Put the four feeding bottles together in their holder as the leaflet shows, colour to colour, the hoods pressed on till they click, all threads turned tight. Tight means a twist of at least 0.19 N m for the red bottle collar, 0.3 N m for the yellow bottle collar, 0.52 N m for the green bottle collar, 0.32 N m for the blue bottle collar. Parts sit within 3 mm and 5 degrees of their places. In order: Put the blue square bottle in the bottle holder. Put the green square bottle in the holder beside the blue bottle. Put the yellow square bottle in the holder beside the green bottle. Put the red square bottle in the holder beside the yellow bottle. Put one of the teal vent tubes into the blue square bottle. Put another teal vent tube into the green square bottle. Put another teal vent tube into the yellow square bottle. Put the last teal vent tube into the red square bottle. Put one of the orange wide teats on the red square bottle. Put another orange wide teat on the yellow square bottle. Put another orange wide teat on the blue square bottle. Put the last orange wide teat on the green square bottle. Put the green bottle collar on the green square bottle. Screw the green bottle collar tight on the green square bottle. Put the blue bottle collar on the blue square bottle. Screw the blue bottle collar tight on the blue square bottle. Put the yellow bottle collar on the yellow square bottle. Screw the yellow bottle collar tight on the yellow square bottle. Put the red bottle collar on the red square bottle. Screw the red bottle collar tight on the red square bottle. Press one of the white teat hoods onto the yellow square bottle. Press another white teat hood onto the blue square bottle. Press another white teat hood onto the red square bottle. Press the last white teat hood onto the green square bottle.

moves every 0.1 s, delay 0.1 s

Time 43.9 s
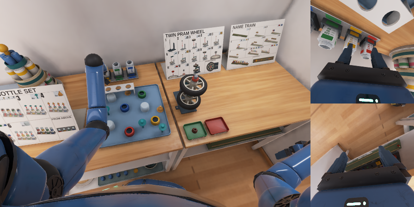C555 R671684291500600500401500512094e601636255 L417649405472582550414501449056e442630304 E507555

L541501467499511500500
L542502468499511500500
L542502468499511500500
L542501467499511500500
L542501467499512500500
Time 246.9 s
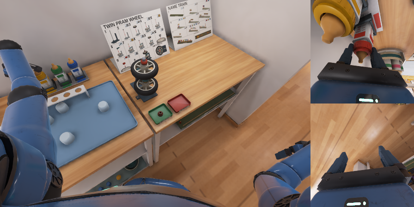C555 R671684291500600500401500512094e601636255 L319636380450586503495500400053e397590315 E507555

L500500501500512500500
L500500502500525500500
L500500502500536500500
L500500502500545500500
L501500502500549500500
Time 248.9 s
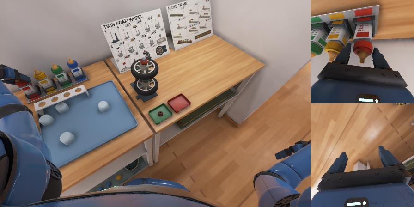C555 R671684291500600500401500512094e601636256 L320636382485587548405500470065e387597301 E507555

L498500499500452500500
L498500499500451501500
L498500498500451501500
L499499498500453500482
L500498498500465500500
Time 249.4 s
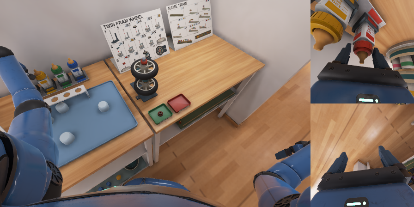C555 R671684291500600500401500512094e601636255 L319636381455587522458500409065e397601309 E507555

L500498498500479500500
L500500498500490500500
hold
L500499500
hold
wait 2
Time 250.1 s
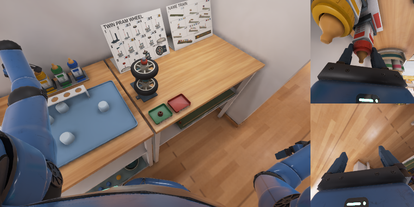C555 R671684291500600500401500512094e601636255 L319636380450587504494501400053e397590315 E507555

L500500501500511500500
L500500501500524500500
L500500501500531500500
L500500502500534500500
L501500502500535500500
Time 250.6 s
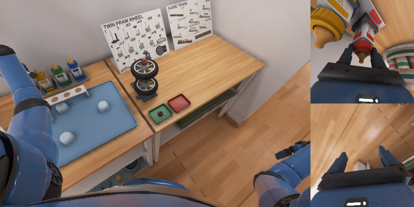C555 R671684291500600500401500512094e601636255 L319636381455587521458500409053e397599310 E507555

L501500502500535500500
L501500502500534500500
L501500501500532500500
L501500501500527501500
L501500501501522501500
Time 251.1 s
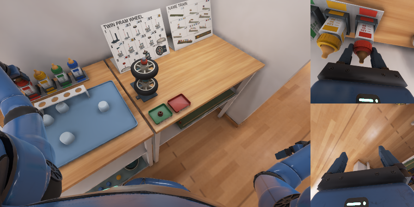C555 R671684291500600500401500512094e601636256 L320636382474587542415500447053e391602303 E507555

L501500501500517500500
L501500501500512500500
L501500500500508500500
hold
hold
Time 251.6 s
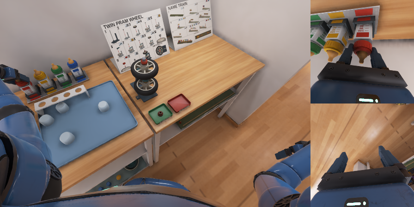C555 R671684291500600500401500512094e601636256 L320636382487587548404500473053e387597302 E507555

L501500501500505500500
L501500501500508500500
hold
L500499501501504500500
hold
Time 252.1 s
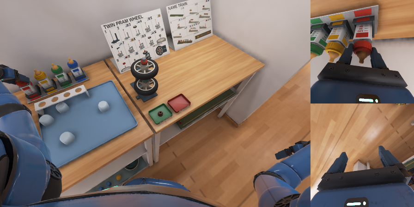C555 R671684291500600500401500512094e601636256 L320636382490587548402500479053e386596302 E507555

hold
L501499501500505500500
L501499501501508500500
L501499501501507500500
hold
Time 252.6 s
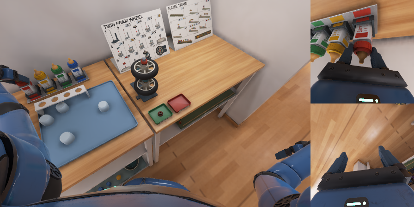C555 R671684291500600500401500512094e601636256 L320636382493587549401501485053e385594302 E507555

hold
L501499501500502500514
hold
hold
hold
hold
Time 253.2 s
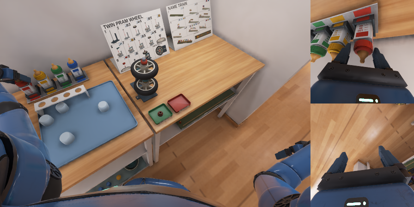C555 R671684291500600500401500512094e601636255 L320636382494587549401500487067e385593301 E507555

hold
hold
hold
hold
L499501499
hold
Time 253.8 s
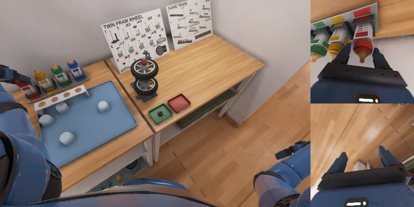C555 R671684291500600500401500512094e601636255 L320636382494587549401501487067e385593301 E507555

hold
hold
L502491497500499500500
L504482493501496500500
L508479489501493501500
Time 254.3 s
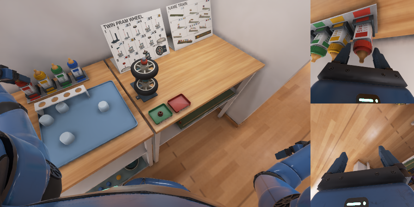C555 R671684291500600500401500512094e601636255 L320636381494587549401501487067e385594301 E507555

L513480484500491500500
L520483478501489500500
L526486473501486500500
L530490470501484500500
L531494469501483500500
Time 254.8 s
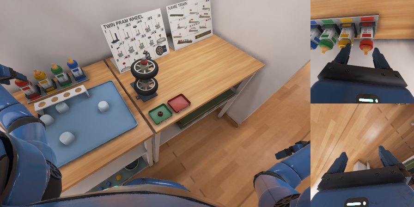C555 R671684291500600500401500512094e601636255 L329624371483586549405500468067e393611296 E507555

L532498469501483500500
L532501470501482501500
L532504470501482501500
L532505469501483501500
L531506469501482501500
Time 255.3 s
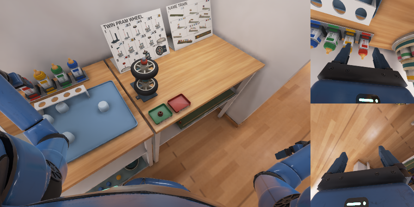C555 R671684291500600500401500512094e601636255 L347623354466584543421500439067e408629288 E507555

L532508469501482501500
L533510468501482501500
L534511467501483501500
L534513467501483502500
L535514467501483502500
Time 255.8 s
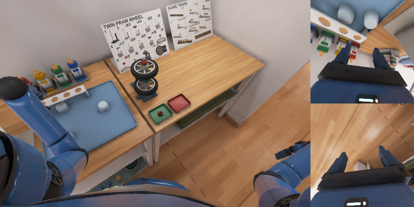C555 R671684291500600500401500512094e601636255 L364627336451581532446500416067e425642278 E507555

L535516468501484502500
L534518468500485502500
L533520469500486502500
L533522470500487502500
L528523475500489502500
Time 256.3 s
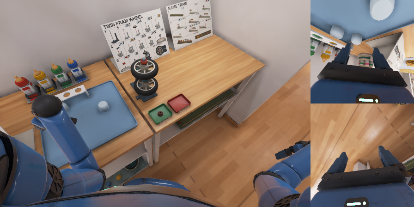C555 R671684291500600500401500512094e601636255 L382635320441579519470501405067e443650260 E507555

L522522481500491502500
L516519488500494501500
L510515494500497500500
L504509498500498500500
hold
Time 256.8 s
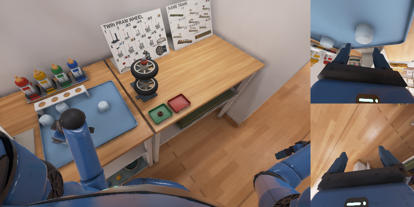C555 R671684291500600500401500512094e601636256 L395647309436576509487501401067e451651243 E507555

hold
hold
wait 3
L501500501
hold
hold
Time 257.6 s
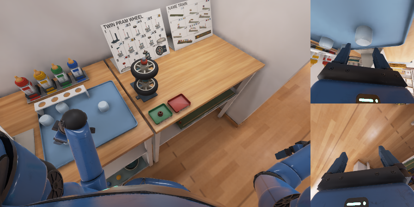C555 R671684291500600500401500512094e601636255 L395648309436576508488501401067e451651242 E507555

hold
L500511500499501499500
L500522501
L499523500
L500519500500500500476
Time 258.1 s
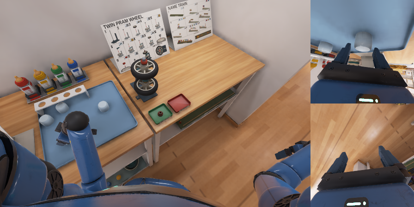C555 R671684291500600500401500512094e601636255 L395653309437577508487500401067e452650240 E507555

L500512500
L500507500
hold
hold
hold
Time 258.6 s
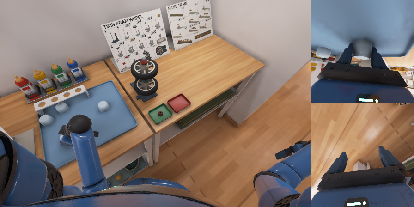C555 R671684291500600500401500512094e601636255 L395659309437577508487500401053e453650236 E507555

L500500500
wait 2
L500491500
L500483500
L498482502
L495483506
L491479513
